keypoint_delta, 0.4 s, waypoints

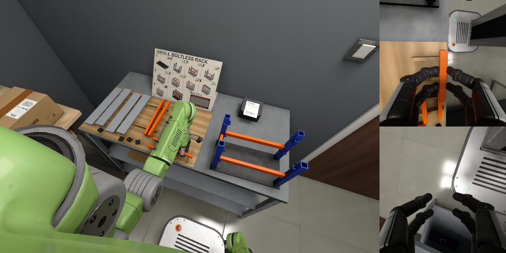R 250 1108 -28, 19 98 -8, -98 19 2, 40, tips 18 -28 147, 18 28 147, -18 28 147, -18 -28 147. L -41 726 356, -7 98 -20, -35 -22 -91, 11, tips 18 13 146, 18 -14 146, -18 -14 147, -18 13 146. Base. Head 20 55. Camera 1625, 0 82 57, 100 0 0

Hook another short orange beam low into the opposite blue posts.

R500500500504499499495501499t500500500i500500500m500500500r500500500 L508429521503507526509499497t500497499i500507498m500507498r500495498 B500500500
